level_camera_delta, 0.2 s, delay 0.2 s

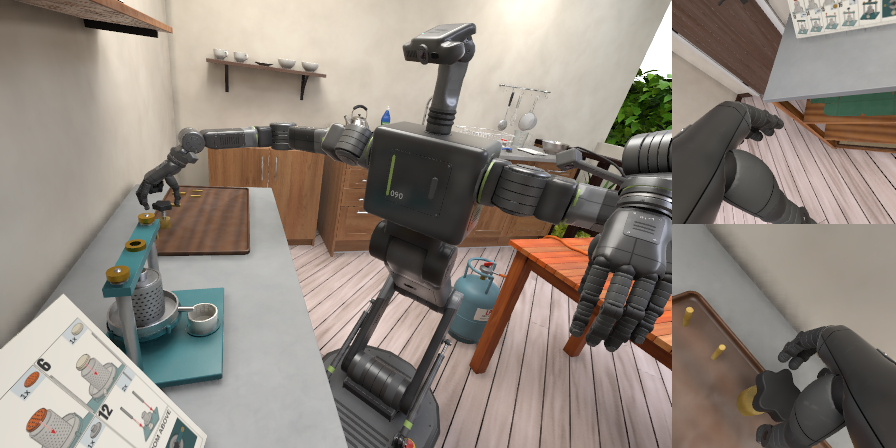R -502 445 960, 1 100 2, -85 1 -53, 70, tips 15 4 124, 24 89 126, 7 89 126, -10 40 66, -21 39 59. L 365 239 343, 0 100 0, 60 0 80, 96, tips 15 12 123, 21 -106 124, 4 -106 125, -13 -107 122, -28 -104 102. Base. Camera 535, 5 42 91, 99 -13 0

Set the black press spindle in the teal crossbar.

R500502500500500500497t500503500i500498500m500497500r500500500l500500499 L500500500 B500500500
